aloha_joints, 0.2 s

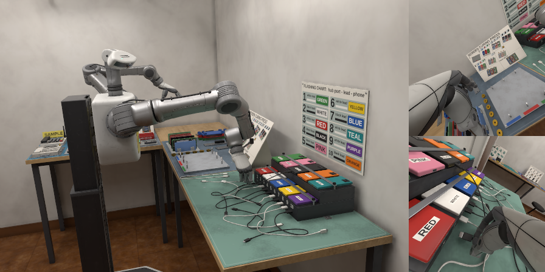R joints 98 32 -117 84 -88 78 -15, 603 -144 29, 13 10 -99, -7 -99 -11, 0, tips 19 45 123, 20 59 125, 7 48 68, -11 47 60. L joints 77 139 -73 129 -70 52 -169, 356 449 332, 0 0 -100, -100 0 0, 104, tips 9 10 133, 25 -112 135, 6 -113 135, -11 -113 131. Torso joints 713. Base. Camera 86 -1536 633, 22 95 -24, 97 -24 -5
[1.350, 2.422, -1.270, 2.251, -1.228, 0.903, -2.956, 1.00, 0.009, 0.010, 0.133, 0.025, -0.112, 0.135, 0.006, -0.113, 0.135, -0.011, -0.113, 0.131, 1.705, 0.558, -2.044, 1.461, -1.544, 1.355, -0.257, 0.00, 0.019, 0.045, 0.123, 0.020, 0.059, 0.125, 0.007, 0.048, 0.068, -0.011, 0.047, 0.060, 0.713, 0.000, 0.000, 0.000]

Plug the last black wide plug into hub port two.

[1.351, 2.424, -1.271, 2.252, -1.226, 0.903, -2.958, 1.00, 0.009, 0.010, 0.133, 0.025, -0.112, 0.135, 0.006, -0.113, 0.135, -0.011, -0.113, 0.131, 1.692, 0.552, -2.045, 1.425, -1.554, 1.343, -0.271, 0.00, 0.020, 0.054, 0.119, 0.021, 0.050, 0.120, 0.007, 0.048, 0.068, -0.011, 0.047, 0.060, 0.713, 0.000, 0.000, 0.000]
